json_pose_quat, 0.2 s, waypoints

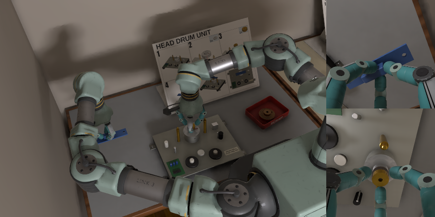R 485 128 101, 0 0 -100, 89 -47 0, 31, tips 0 -24 146, 20 12 147, -20 12 147. L 540 433 148, 0 0 -100, 5 100 0, 12, tips 0 13 145, 12 -8 145, -12 -7 146. Base. Camera -285 462 1066, 66 -20 -72, -38 -92 -9
{"right": {"position": [0.485, 0.128, 0.101], "rotation": [0.000, 0.856, 0.517, 0.003], "gripper": 0.031, "thumb": [0.000, -0.024, 0.146], "index": [0.020, 0.012, 0.147], "middle": [-0.020, 0.012, 0.147]}, "left": {"position": [0.540, 0.433, 0.148], "rotation": [0.001, 0.023, 1.000, 0.000], "gripper": 0.012, "thumb": [0.000, 0.013, 0.145], "index": [0.012, -0.008, 0.145], "middle": [-0.012, -0.007, 0.146]}, "base": [0.000, 0.000, 0.000]}

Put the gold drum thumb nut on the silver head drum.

{"right": {"position": [0.485, 0.128, 0.097], "rotation": [-0.001, 0.607, 0.795, 0.002], "thumb": [0.000, -0.023, 0.146], "index": [0.020, 0.012, 0.146], "middle": [-0.021, 0.012, 0.147]}, "left": {"gripper": 0.000, "thumb": [0.000, 0.005, 0.141], "index": [-0.005, -0.002, 0.136], "middle": [0.005, -0.001, 0.136]}}
